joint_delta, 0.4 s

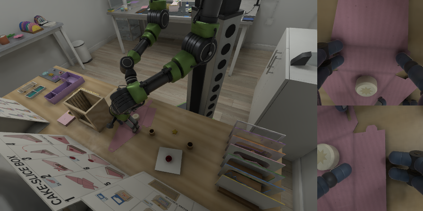R joints -30 -1 76 56 -51 62, 462 81 13, 44 27 -86, 34 -93 -12, 46, tips 0 -32 130, 12 31 131, -12 31 130. L joints 4 5 77 39 -68 110, 508 183 18, -6 -3 -100, 54 -84 -1, 73, tips 0 45 145, 12 -45 146, -12 -45 147. Torso joints 752. Base. Camera 496 638 593, -23 -63 -74, -89 45 -10

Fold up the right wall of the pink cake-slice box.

R484502500494515517501t500500501i500500500m500500500 L504506471512511482501t500503500i500504502m500500500 T499 B500500500
